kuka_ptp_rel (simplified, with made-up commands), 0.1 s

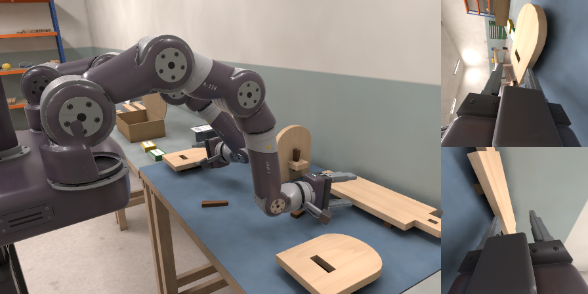R joints 5 68 35 68 7 -74 -92, 651 -263 71, 97 -20 -11, 11 0 99, 62. L joints -22 82 13 50 127 -95 -122, 476 209 75, -20 94 -28, 0 -28 -96, 49. Torso joints 763. Base. Camera -19 -761 476, 49 81 -33, 85 -53 -5

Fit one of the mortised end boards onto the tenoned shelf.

R: PTP_REL {A1 -0.08, A2 2.59, A3 -1.55, A4 -2.73, A5 0.14, A6 1.66, A7 -0.22}
L: PTP_REL {A1 0.62, A2 1.62, A3 -0.03, A4 -0.95, A5 -0.49, A6 0.67, A7 0.32}
